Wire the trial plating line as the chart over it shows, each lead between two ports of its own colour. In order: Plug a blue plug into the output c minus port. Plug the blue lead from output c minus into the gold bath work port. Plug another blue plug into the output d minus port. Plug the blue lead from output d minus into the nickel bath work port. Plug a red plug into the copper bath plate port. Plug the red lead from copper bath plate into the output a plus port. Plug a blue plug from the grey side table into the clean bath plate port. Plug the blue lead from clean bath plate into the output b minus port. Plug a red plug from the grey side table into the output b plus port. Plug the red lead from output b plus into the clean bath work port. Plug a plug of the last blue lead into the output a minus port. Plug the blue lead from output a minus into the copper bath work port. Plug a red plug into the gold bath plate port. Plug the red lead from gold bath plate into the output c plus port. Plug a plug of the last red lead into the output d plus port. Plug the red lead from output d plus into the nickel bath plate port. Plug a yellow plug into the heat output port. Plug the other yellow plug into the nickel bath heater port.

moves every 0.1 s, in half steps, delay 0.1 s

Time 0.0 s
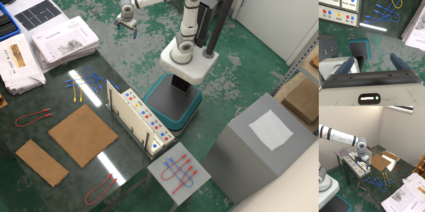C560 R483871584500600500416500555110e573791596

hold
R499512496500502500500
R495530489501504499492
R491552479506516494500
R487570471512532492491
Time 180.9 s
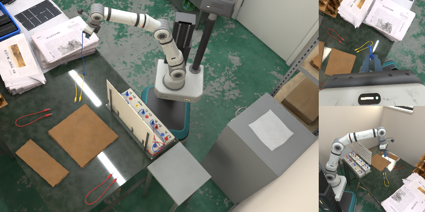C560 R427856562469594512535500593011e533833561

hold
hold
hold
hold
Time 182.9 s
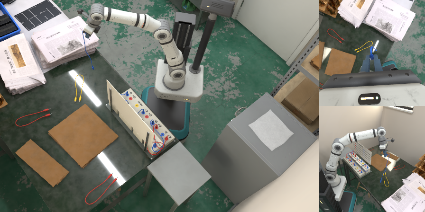C560 R427856562469594512535500593011e533833561

hold
hold
hold
hold
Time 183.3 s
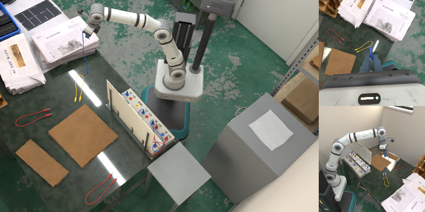C560 R427856562469594512535500593011e533833561

hold
R502500499
R509498495
R520494490
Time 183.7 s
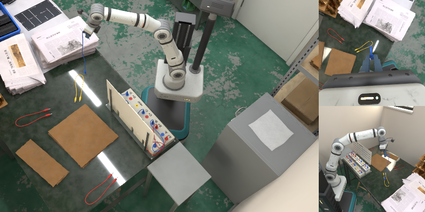C560 R427856561469594512536500593011e534832561

R536488481501498502500
R547484476501496502500
R555482474501494502500
R556482471500494500500
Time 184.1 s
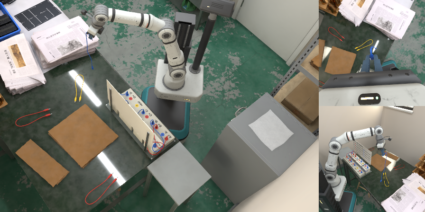C560 R435854558467594512534500594011e544829561

R565482466501492502500
R577478463501490502500
R592472457501488504500
R600470450499486504500
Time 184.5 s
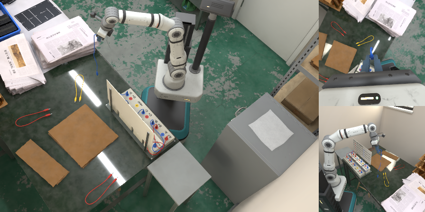C560 R450850551465593511528500596011e559826562

R607468446499484504500
R611468445501482504500
R610470441501480504500
R607472438499480504500
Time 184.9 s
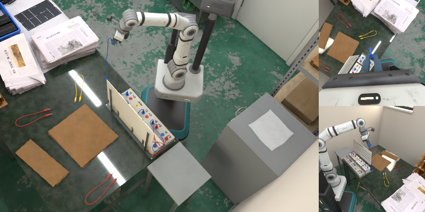C560 R471844540460591507517500599011e577826567

R603476432499478504500
R600482427500478506500
R596484422500478506500
R595484420499478504500
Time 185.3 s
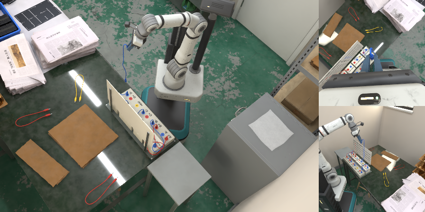C560 R493839526455589501502500600011e586827578

R592486417499478504500
R591490411499478504500
R589494405497476505500
R583498399497476505500
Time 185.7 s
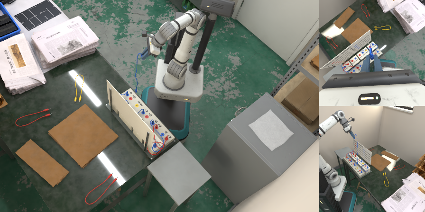C560 R512836509452587494487499599011e581828585

R580502395497478505500
R581502393498478507500
R581502393498476507500
R581502393497476505500
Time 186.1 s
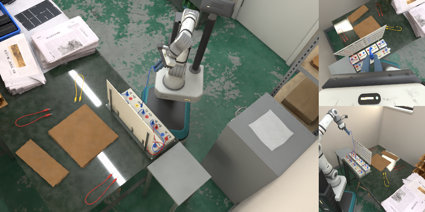C560 R529837489449585485471499596011e573826580

R581502391497476505500
R581502391495478506500
R579508392495478506500
R573516393495476506500
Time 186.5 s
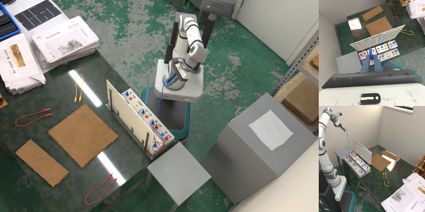C560 R546837468449582475456500590011e570825566

R565532396495476506500
R557544402495478506500
R552552406495478506500
R549556404495476506500
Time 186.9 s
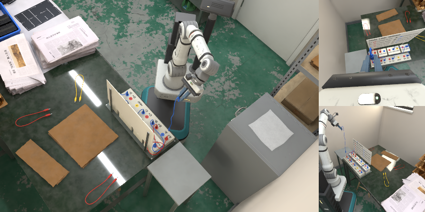C560 R559844448450579465443500582011e573826554

R547562405495476506500
R543568406495478506500
R535574405495478506500
R530576402495478504500
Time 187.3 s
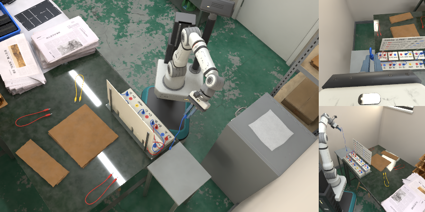C560 R569857429453576455431500572011e576828544

R525570399495478504500
R524562397495480504500
R525554399495482504500
R525550401495484504500
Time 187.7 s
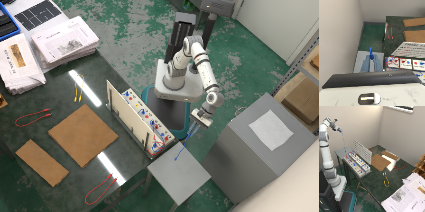C560 R575870409458574447421500562011e579832530

R523540406495486504500
R520530411496488501500
R517516422496490501500
R517508430496492501500
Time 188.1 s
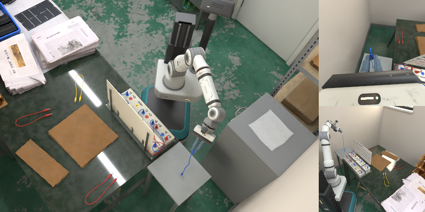C560 R580878391462572441416500554011e582839515

R518502439496494501500
R515500444498494501500
R512496455
R508496469
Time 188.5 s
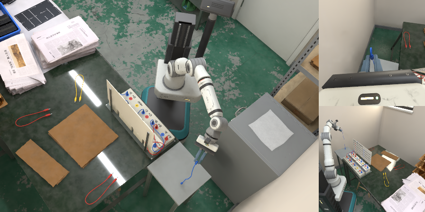C560 R583878379464571439414500550011e584846505

R504498484
R501498496
hold
hold
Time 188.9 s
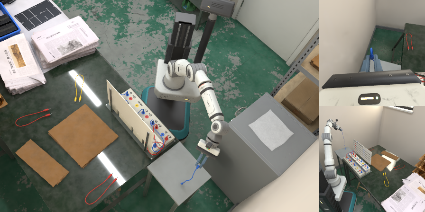C560 R584878376464570438413500550011e585848502

hold
hold
hold
hold
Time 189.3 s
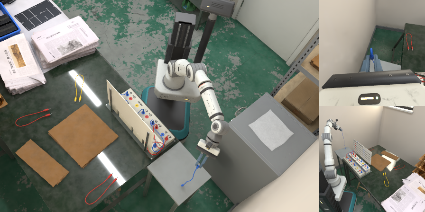C560 R584878376464570438413500550011e585848502

hold
hold
hold
hold
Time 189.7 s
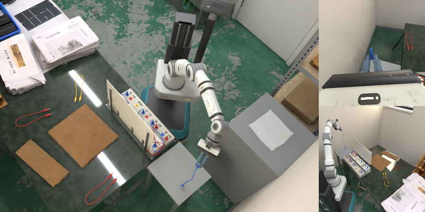C560 R584878376464570438413500550011e585848502

R493502519
R483508542
R471510573500504500500
R463518594500508500500
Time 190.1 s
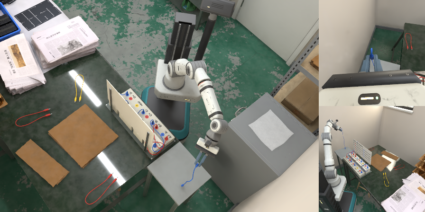C560 R581879381464570438414500550011e582842511

R460526607502510499500
R460532612502512499500
R460538612502512499500
R462544611502512501500
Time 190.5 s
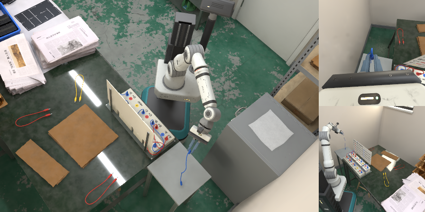C560 R573884403460570441417500556011e578831531

R462552607502512501500
R465562602500514500500
R465572596500514500500
R467576593502514499500
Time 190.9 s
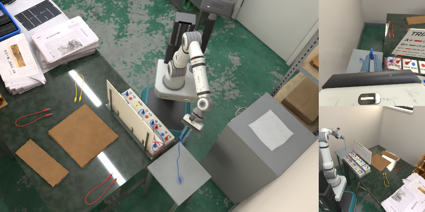C560 R565896424455570444423500563011e574827546

R466584585502512499500
R465592575502512499500
R466596568502512499500
R467600564502512499500
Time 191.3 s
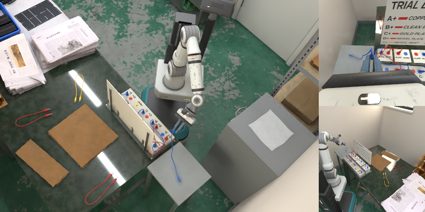C560 R558913441450570449428500570011e573826551

R466602562500512500500
R467602560500512500500
R472602548500510500500
R480598533500508500500
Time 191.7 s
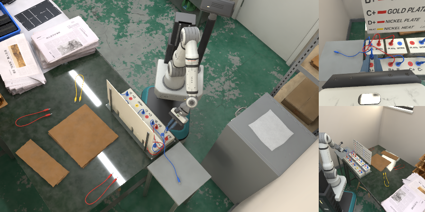C560 R551934453446570453434500575011e573827545

R487582514
R495558506
R499530502
hold
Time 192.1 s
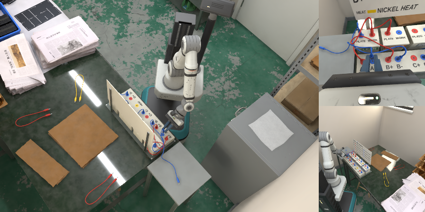C560 R549950456445570455436500577011e575830534

hold
hold
hold
hold
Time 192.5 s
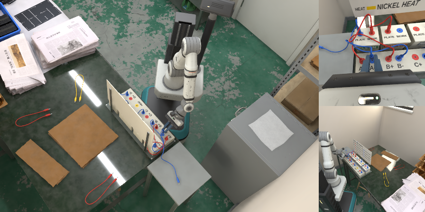C560 R549950456445570455436500577011e575830534

R501508498
R501516498
R502518499
R500514500
R500510500
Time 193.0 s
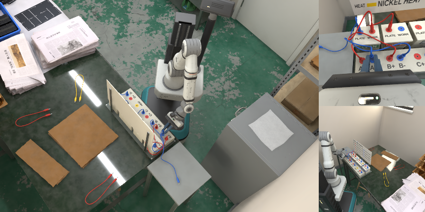C560 R549953456445570455436500577011e575832530

R500510500
R501510502
R501512502
R500516500
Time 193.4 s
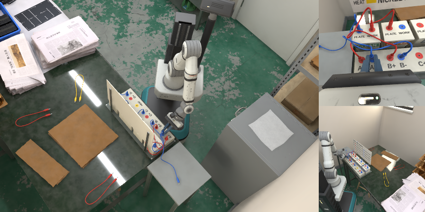C560 R549954456445570455436500577011e576832528

R499518498
R499520498
R502522499
R502520499
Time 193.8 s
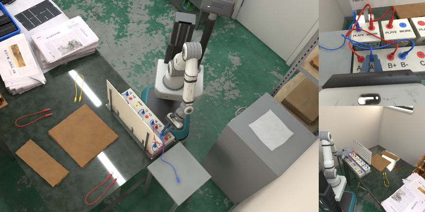C560 R549957456444569454436500577011e576834525

hold
R502506499
R502500499
R502498499
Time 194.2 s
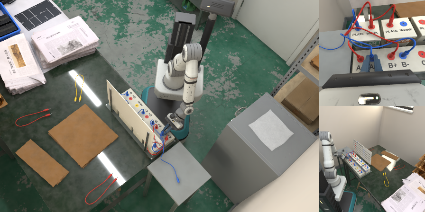C560 R549958456444569454437500577011e576834525

R502496499
hold
hold
hold
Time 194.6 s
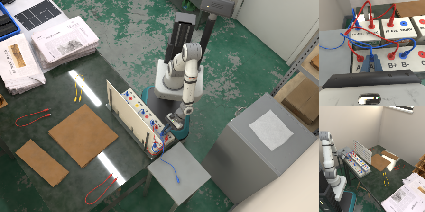C560 R549958456445570455436499577011e576833526

R502498499500500500514
R502494499
R507478504
R516456512499500498500
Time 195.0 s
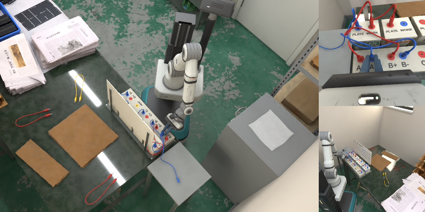C560 R550956456445570455436499577021e576833527

R525432520504504493500
R528420519511508486500
R534434503518514476500
R539458482523522466500
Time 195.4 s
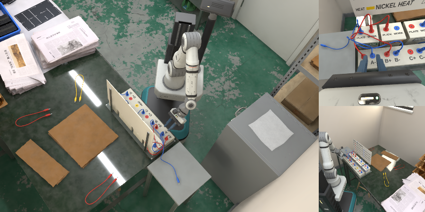C560 R555942459449578463441500580025e574828543

R544480464528528459500
R545488460526532455500
R546494457522534454500
R545498456520536453500
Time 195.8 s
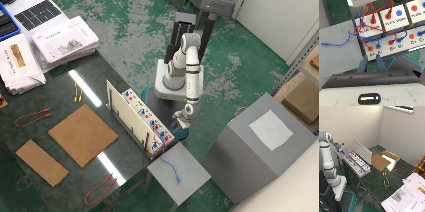C560 R564939452470594487459500591025e574830536

R545500456517536451500
R543500456513536450500
R543500456508536450500
R543500456506536450500
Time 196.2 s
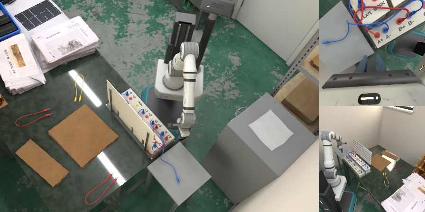C560 R573938443502600501484500599025e571834524

R543500454504534449500
R543500454500534450500
R543500454498536449500
R543500454494536450500
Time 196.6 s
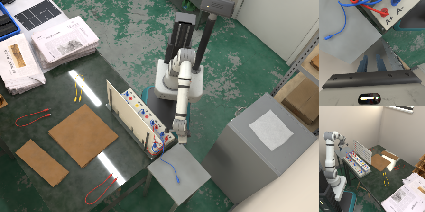C560 R582938433537593497508500600025e567838516

R540500453492536450500
R538502451488536451500
R534506446484538453500
R526510438483542457500
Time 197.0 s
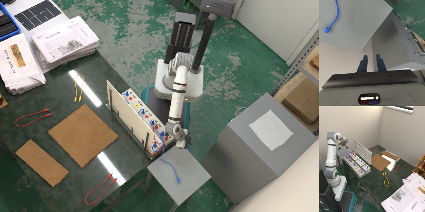C560 R590939423563575478533500594025e564841511

R509520424487550470500
R491530413492556486503
R470538413497560497500
R455542417500562500500
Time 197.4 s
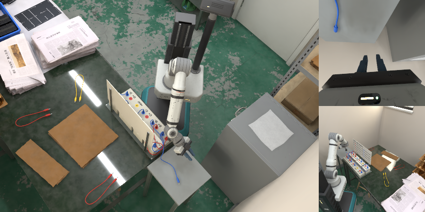C560 R590944406559564450565500576028e564845505

R444544421500564500500
R440546422500562500500
R438552424501558502500
R442558429501550502500
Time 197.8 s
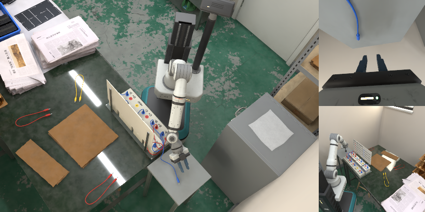C560 R578953389534563430590499543028e565851498

R459560452501534502500
R478552475
R492530494500506500500
R498510499500502500500
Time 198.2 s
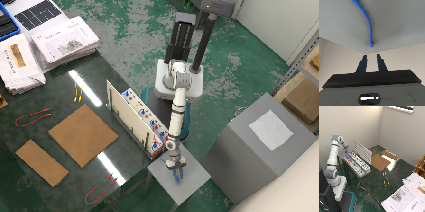C560 R572963382523564426596499529028e565858491

hold
R501500502
R501504502500500500495
R502514506
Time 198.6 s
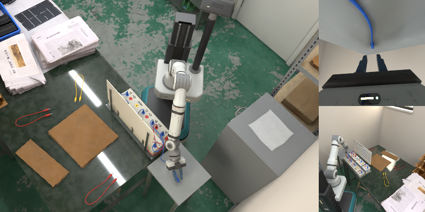C560 R572963382522564426596500529028e565858490

R503528510501500502500
R505536509
R504534507
R501526504
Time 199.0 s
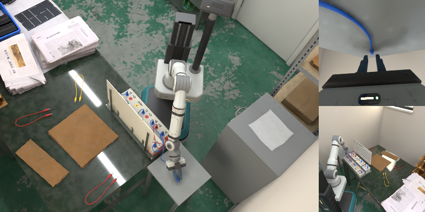C560 R573969384522564426596500529023e565861488

R501518502
R500508500
hold
hold
